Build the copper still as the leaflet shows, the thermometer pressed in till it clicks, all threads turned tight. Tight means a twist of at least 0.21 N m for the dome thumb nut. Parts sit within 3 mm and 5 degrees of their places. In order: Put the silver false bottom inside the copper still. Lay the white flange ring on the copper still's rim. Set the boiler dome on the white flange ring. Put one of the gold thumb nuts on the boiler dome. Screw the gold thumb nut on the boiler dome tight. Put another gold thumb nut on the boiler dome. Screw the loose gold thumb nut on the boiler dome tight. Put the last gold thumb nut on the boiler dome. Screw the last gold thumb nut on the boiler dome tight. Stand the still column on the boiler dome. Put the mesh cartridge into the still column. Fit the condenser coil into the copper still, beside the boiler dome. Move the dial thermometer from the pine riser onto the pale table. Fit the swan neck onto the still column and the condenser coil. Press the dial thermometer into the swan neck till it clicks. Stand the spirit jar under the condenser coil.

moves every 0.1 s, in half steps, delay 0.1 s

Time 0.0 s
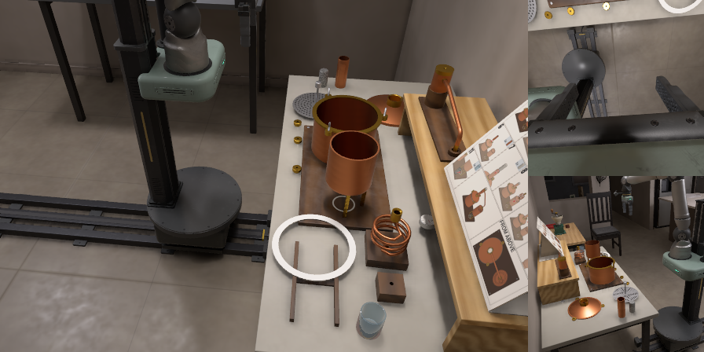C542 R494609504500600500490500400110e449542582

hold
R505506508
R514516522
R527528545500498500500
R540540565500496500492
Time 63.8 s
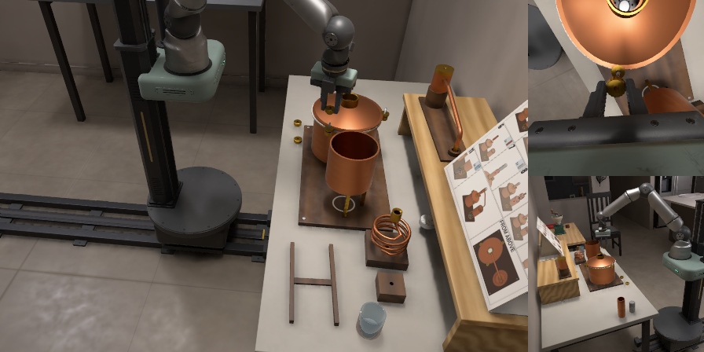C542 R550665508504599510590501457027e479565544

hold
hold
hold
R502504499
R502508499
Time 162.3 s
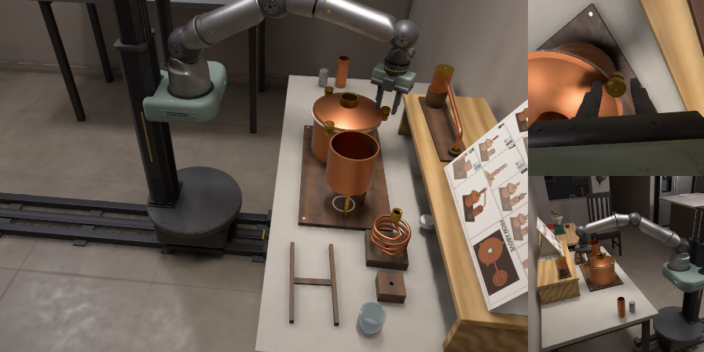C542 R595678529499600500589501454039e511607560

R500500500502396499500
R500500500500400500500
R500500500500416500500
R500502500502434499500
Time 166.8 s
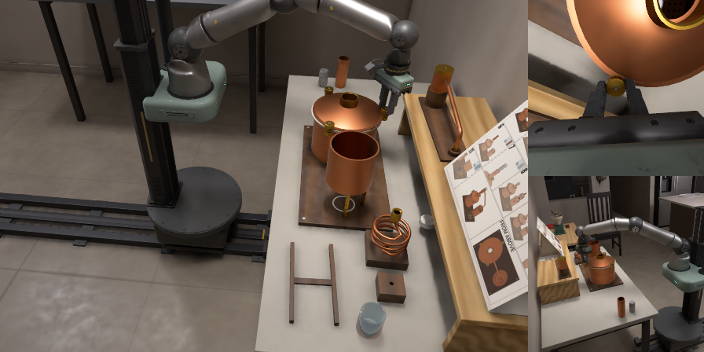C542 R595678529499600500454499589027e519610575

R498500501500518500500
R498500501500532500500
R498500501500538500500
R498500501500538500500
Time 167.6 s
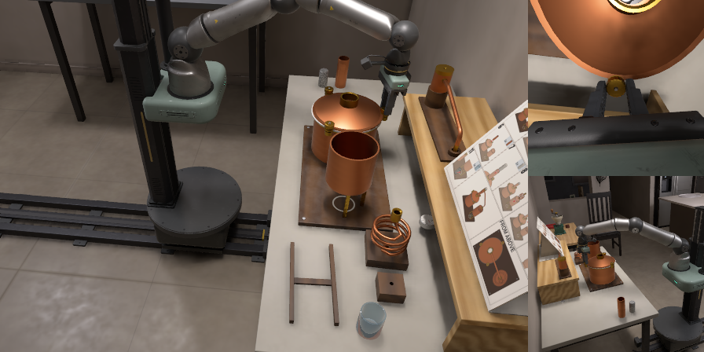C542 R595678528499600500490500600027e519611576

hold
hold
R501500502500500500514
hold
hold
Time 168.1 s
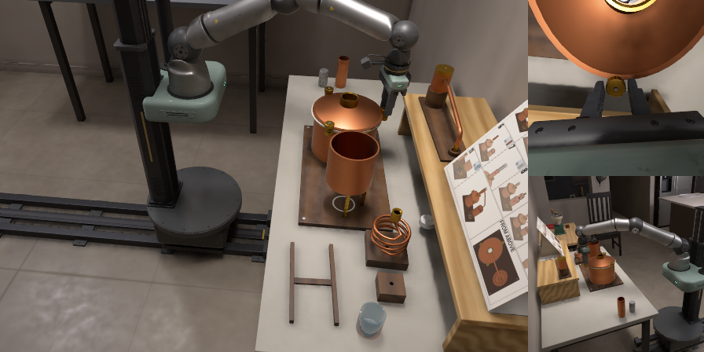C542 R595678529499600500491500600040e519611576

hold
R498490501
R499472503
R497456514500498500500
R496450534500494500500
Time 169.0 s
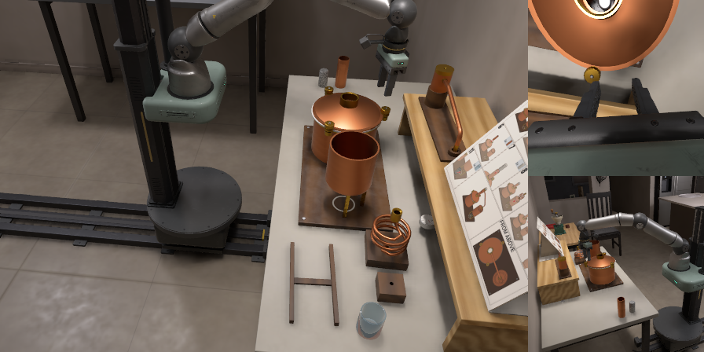C542 R594666541499600500477500597043e515601584

R485502615500432500504
R484506614500428500500
R485506608501428502504
R487508607501428502500
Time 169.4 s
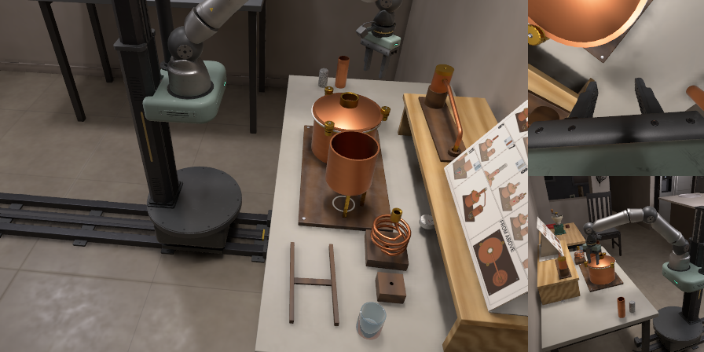C542 R590666569500600499427500568055e505590599

R487512607500430500504
R487512607502430499500
R488512609503428501500
R486514610501428502500
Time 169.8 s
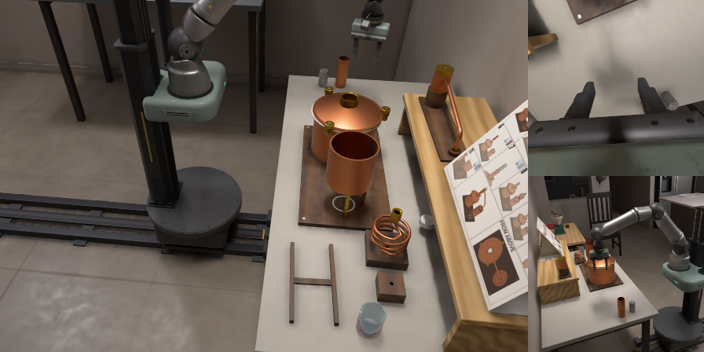C542 R587668590500600499404500527059e501586605

R485518613500430500500
R483520616500430500500
R485526615500434500503
R486532610503444501500
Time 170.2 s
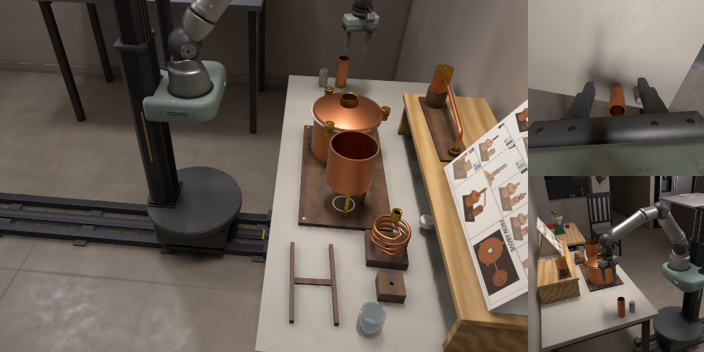C542 R584672614500600499404500473059e498585611

R488540594503460501500
R491544573500478500500
R492540550500492500500
R495532529
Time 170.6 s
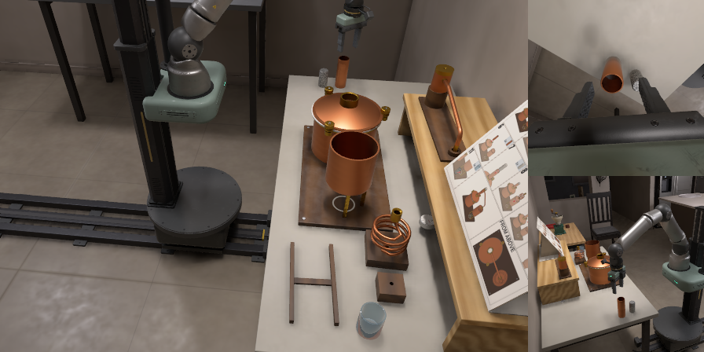C542 R581680635500600500417500444062e499588618

R499520513
R499510506
hold
hold
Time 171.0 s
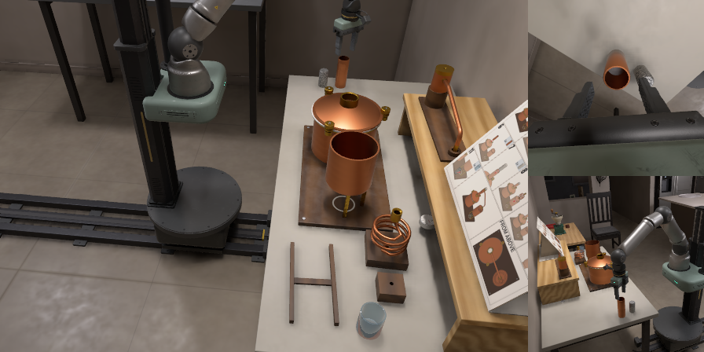C542 R581685639499600500417500444062e500590620

hold
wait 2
R501502497
hold
hold
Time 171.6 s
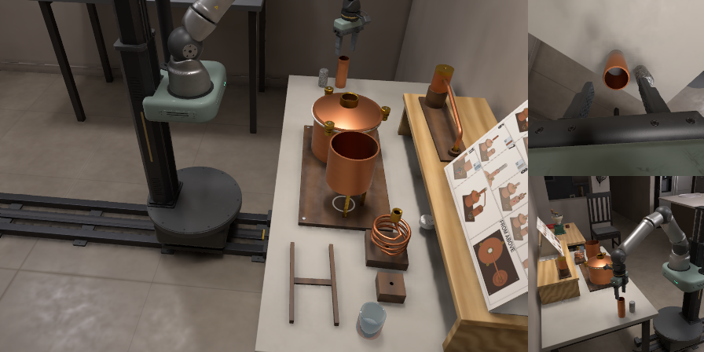C542 R581685639500600500417500444062e500590620

hold
R498514501
R498530501
R498544501
R500548500
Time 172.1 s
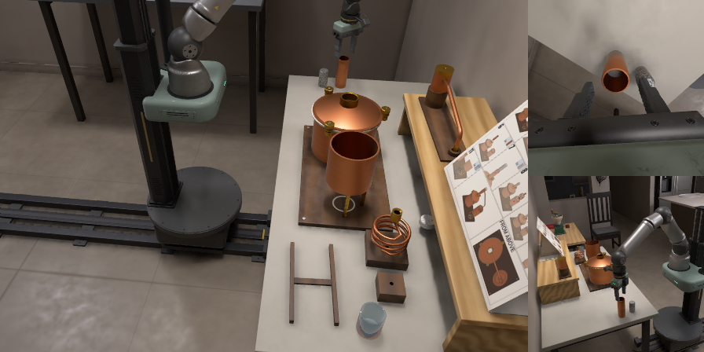C542 R580690639499600500417500444062e502592620

R500546500
R500540500
R500530500
R500520500
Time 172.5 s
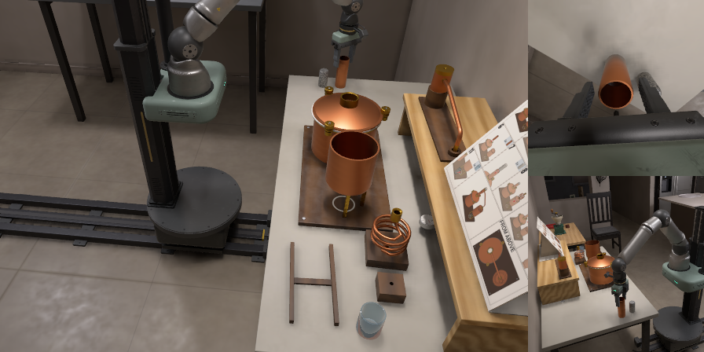C542 R580698639499600500417500444062e504594621

hold
hold
R501500502499498498460
R500500500499498498460
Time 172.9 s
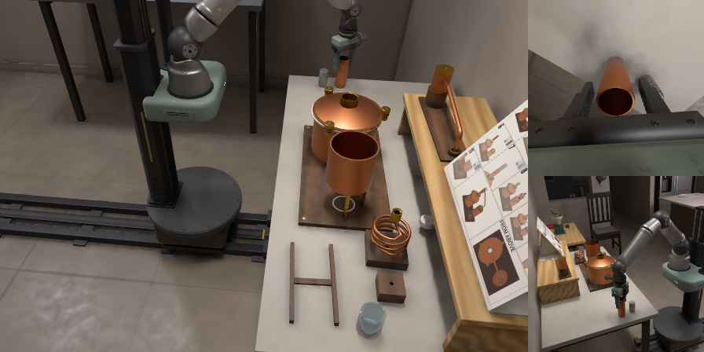C542 R580701639499600500417500444062e505595621

R500500500500500500460
R500500500500500500490
R500500500500500500490
R500500500500500500490
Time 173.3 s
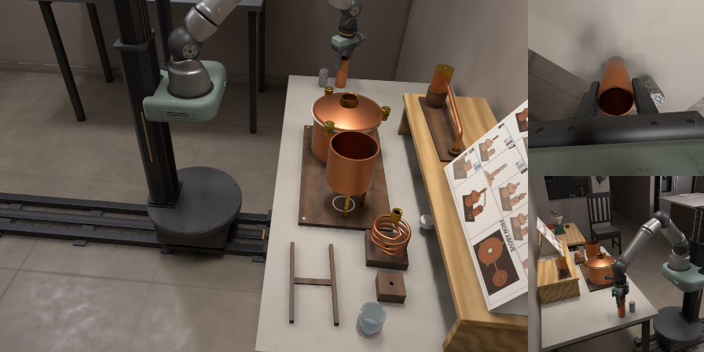C542 R580701639500600500418500443043e505595622

hold
hold
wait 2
R501482497
R499460491
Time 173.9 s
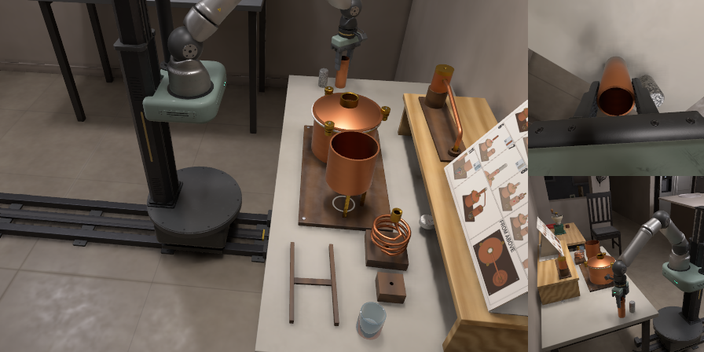C542 R580701639500600500418500443043e505595622

R497438473500502500500
R494426454500504500500
R492418429500506500500
R491420410500510500500
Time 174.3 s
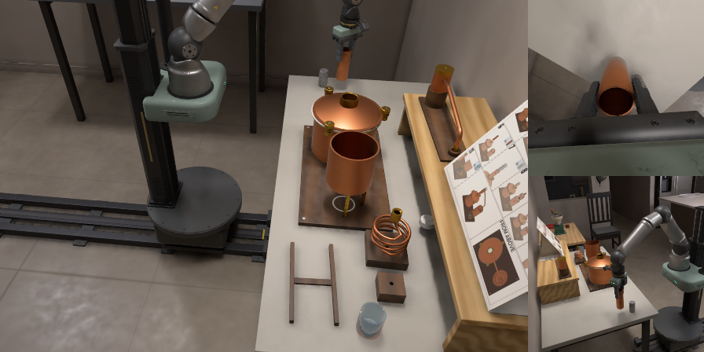C542 R579687632500600500417500445043e501589618

R489424400500514500500
R487430396500516500500
R486434392500518500500
R488436391500518500500
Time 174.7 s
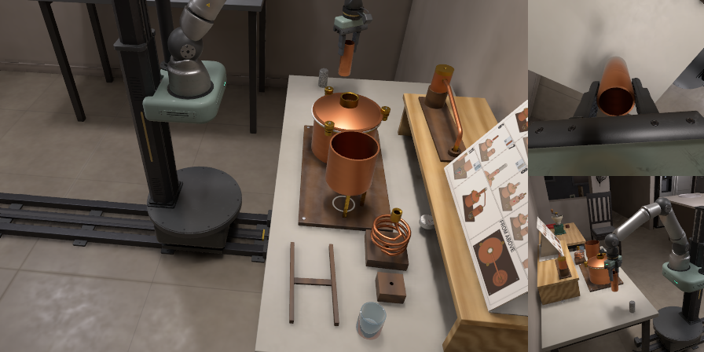C542 R577671609500600500411500454043e493581608

R487438389500518500500
R488440391498518501500
R487440389498520501500
R487440389500520500500
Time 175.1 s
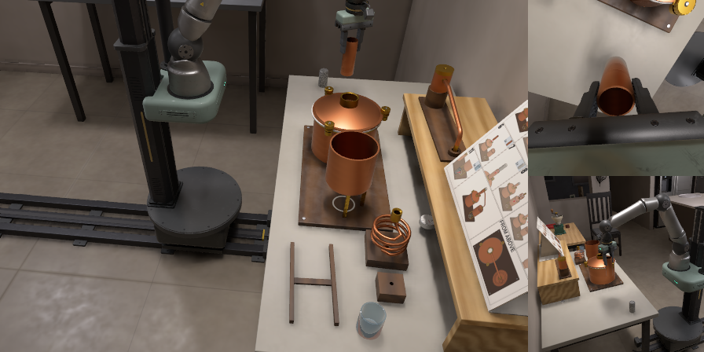C542 R574658585500600500406500467043e488576600

R488440388500518500500
R487444389500518500500
R486448387500518500500
R487450389500516500500
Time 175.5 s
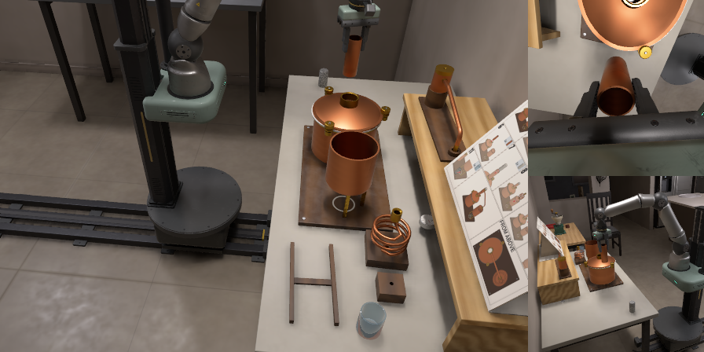C542 R571645561500600500402500481043e486575592

R489460400498514501500
R489474411498512501500
R491490425500508500500
R494504439
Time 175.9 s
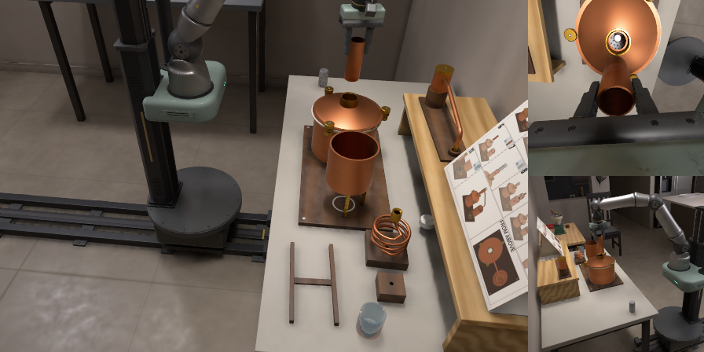C542 R568638537499600500400499492043e490578582

R495514460
R497518478
R499514491
hold
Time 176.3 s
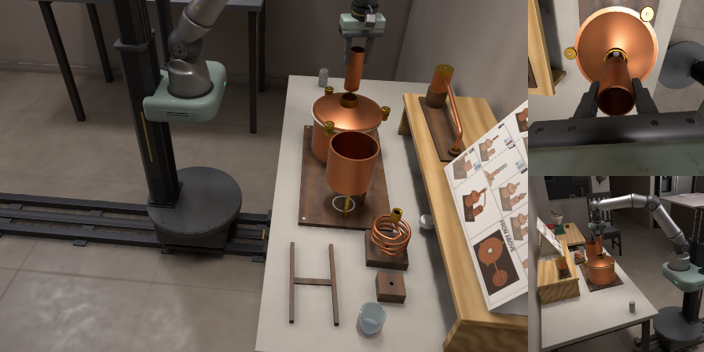C542 R568641531500600500400500492043e491580580

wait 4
R498498501
hold
hold
hold
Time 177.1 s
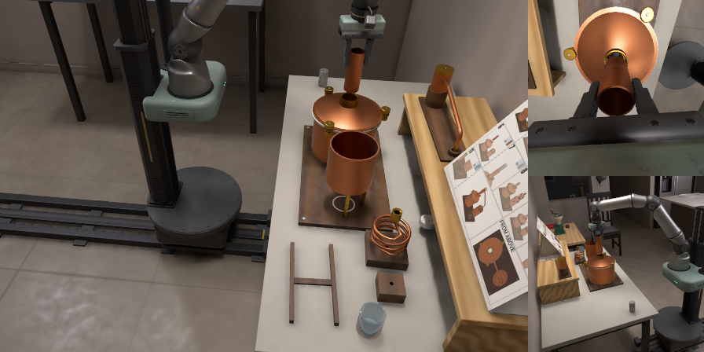C542 R567641531500600500400500492043e491580580

R498510501
R498522501497502499500
R498526501
R498524501
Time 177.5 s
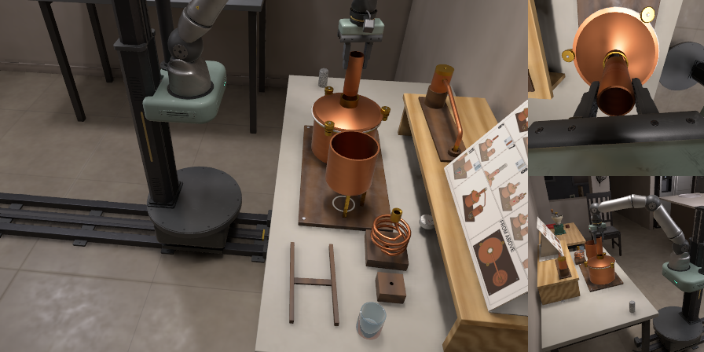C542 R567645532500600499400500493043e491579580

R500526500
R501526502
R501520502
R498516501
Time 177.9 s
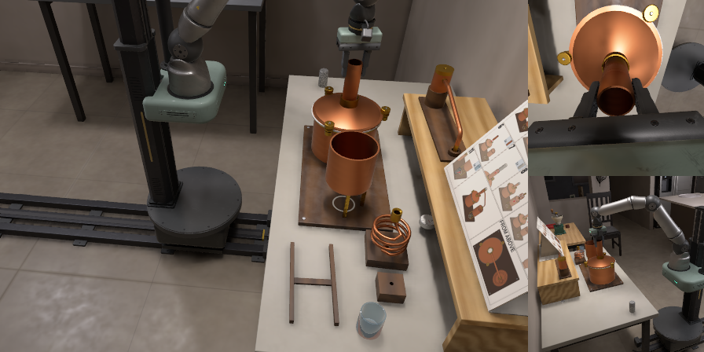C542 R567651532500600499400500493043e492580580

R498514501
R500510500
hold
hold
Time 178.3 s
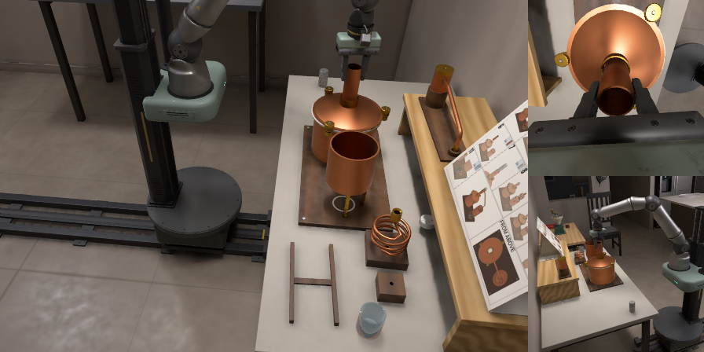C542 R567654532500600499400500493043e492580581

hold
R500500500500500500515
hold
hold
hold
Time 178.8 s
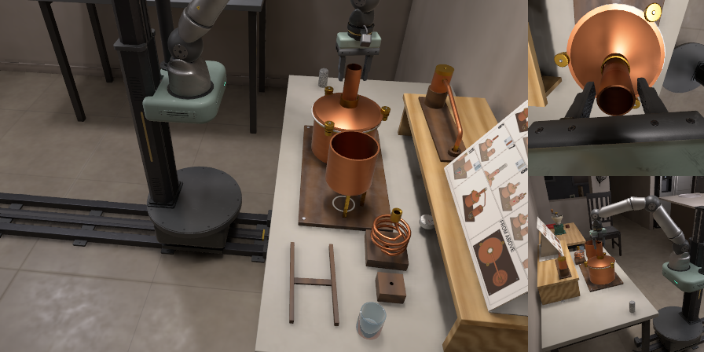C542 R567654532500600499400500493058e492580580

R498492501
R500474500
R500456500
R500444500
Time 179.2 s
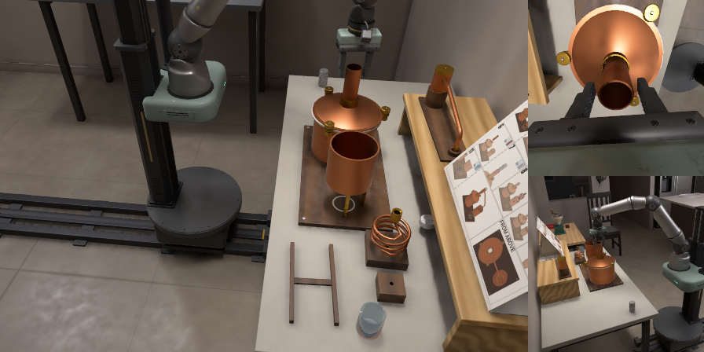C542 R567650532500600499400500493058e492580581

R498444508
R500454522
R499470539500494500500
R497488554500488500500
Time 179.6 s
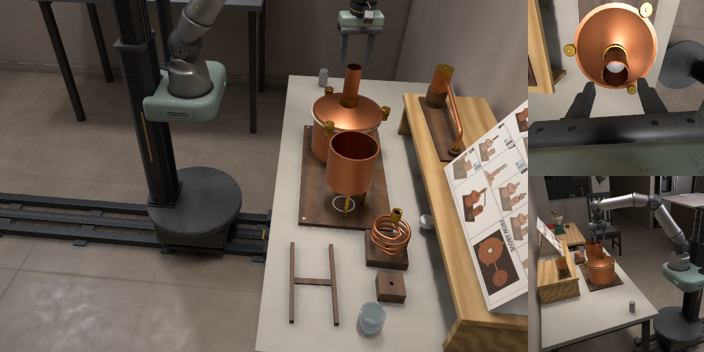C542 R567639535500600499400500492058e490578581

R496506574501480502500
R497522593501470502500
R495536606500464500497
R495544609500460500500
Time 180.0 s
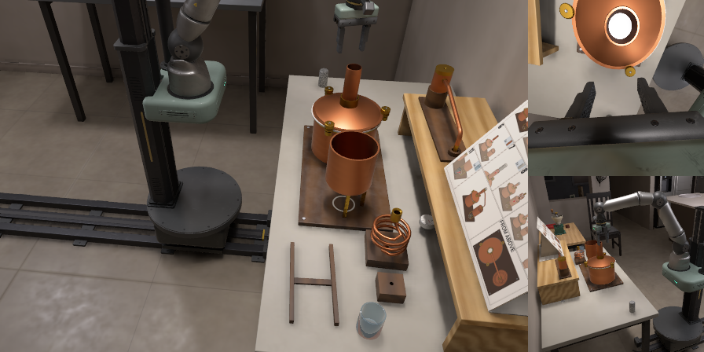C542 R566641553500600499403499474058e485575587

R495548609500458500500
R495550609500458500500
R495550609503458501500
R497552608503456501500
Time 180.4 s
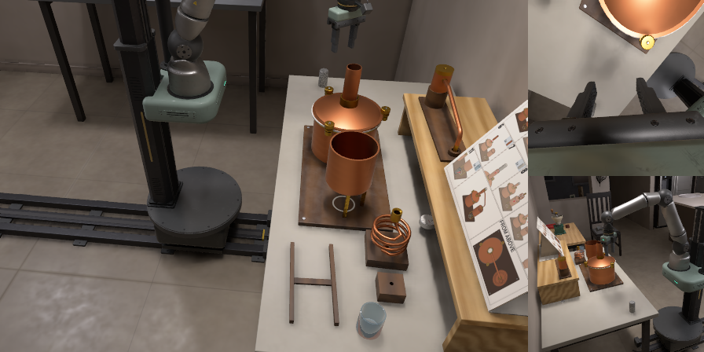C542 R565652577500600499416499445055e479572594

R497552608500456500497
R495552609500458500500
R495554606502460499500
R496556603503460501500
